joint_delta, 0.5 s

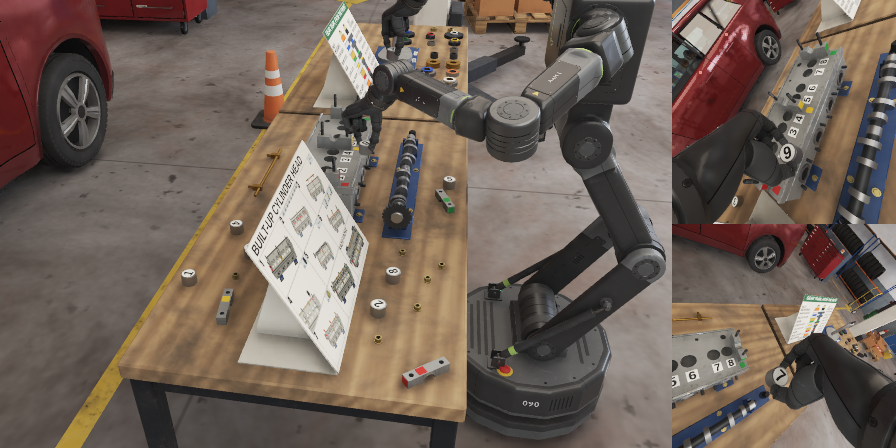R joints 113 13 -104 95 83 -104 128, 473 -63 338, 0 0 -100, 62 -79 0, 16, tips 16 25 125, 16 66 125, 7 45 63, -10 43 56, -22 42 51. L joints 63 54 -65 100 74 -58 3, 509 216 193, 0 -1 -100, -77 63 0, 16, tips 15 -24 124, 15 -66 125, 6 -45 63, -10 -43 56, -22 -42 51. Torso joints 374. Base. Camera 333 1588 860, 15 -82 -55, -99 -17 -1

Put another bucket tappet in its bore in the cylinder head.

R558501462580564529568485t501518495i501483494m500499500r500499500l501499500 L545455500509440441633485t501483496i503517495m500500500r500500500l500500500 B500500500
